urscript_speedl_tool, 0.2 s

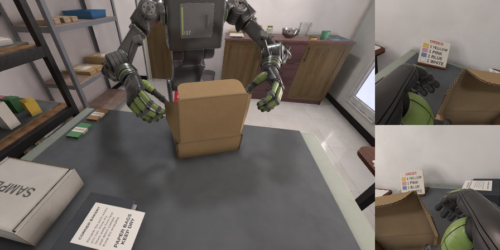R -73 257 426, 79 60 -14, -8 -13 -99, 59, tips 14 11 124, 22 88 124, 4 82 125, -13 83 121, -28 85 109. L 202 257 467, -71 60 -38, -38 12 91, 58, tips 14 -11 124, 20 -85 124, 4 -82 125, -12 -83 122, -27 -85 109. Base. Camera 437, 0 61 79, 100 1 0

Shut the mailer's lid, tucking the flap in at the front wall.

speedl(in_tool([-0.040, 0.105, -0.036, 0.39, -0.27, -0.48]), a=5) # right
rq_move(104) # right
set_thumb([0.000, 0.000, 0.000]) # right
set_index([-0.001, -0.007, 0.001]) # right
set_middle([0.000, 0.000, 0.000]) # right
set_ring([0.000, 0.000, 0.000]) # right
set_little([0.000, 0.000, 0.000]) # right
speedl(in_tool([-0.032, -0.103, -0.027, -0.42, -0.28, 0.51]), a=5) # left
rq_move(105) # left
set_thumb([0.000, 0.000, 0.000]) # left
set_index([0.000, 0.000, 0.000]) # left
set_middle([0.000, 0.000, 0.000]) # left
set_ring([0.000, 0.000, 0.000]) # left
set_little([0.000, 0.000, 0.000]) # left
set_base([0.000, 0.000, 0.00])
